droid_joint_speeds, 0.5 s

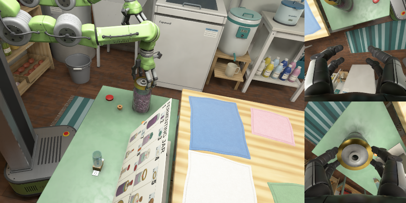R joints 3 19 57 21 140 119 -159, 616 -225 182, 0 0 -100, 43 -90 0, 77, tips 19 -47 147, 18 45 147, -18 45 146, -18 -47 146. L joints -18 18 62 41 131 136 110, 617 9 329, 22 -12 -97, -76 60 -24, 60, tips 18 38 147, 18 -37 146, -18 -37 146, -18 37 146. Torso joints 814. Base. Camera 384 -1029 802, 25 70 -66, 96 -25 11

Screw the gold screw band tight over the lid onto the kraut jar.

[0.00, 0.04, -0.15, 0.09, -0.02, 0.03, 0.66, 0.51, -0.001, 0.008, -0.003, 0.002, -0.012, -0.005, 0.002, -0.015, -0.006, 0.002, 0.014, -0.005, 0.00, 0.02, -0.02, -0.01, 0.01, -0.01, 0.01, 0.52, 0.000, 0.000, 0.000, 0.000, 0.000, 0.000, 0.000, 0.000, 0.000, 0.000, 0.000, 0.000, -0.001, 0.000, 0.000, 0.000]
